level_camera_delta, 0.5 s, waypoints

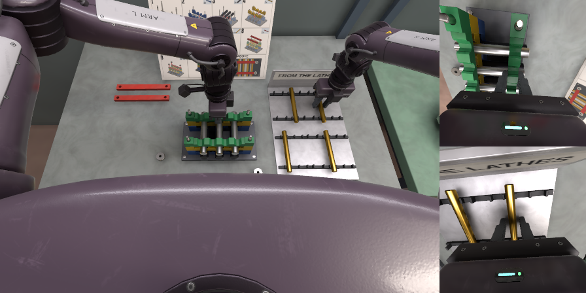R 377 653 432, 0 100 0, 100 0 1, 29. L -7 578 337, 0 100 0, -1 0 100, 22. Base. Head 0 68. Camera 670, 0 93 37, 100 0 0

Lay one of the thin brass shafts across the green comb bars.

R500500500500500500471 L500500500500500500516 B500500500
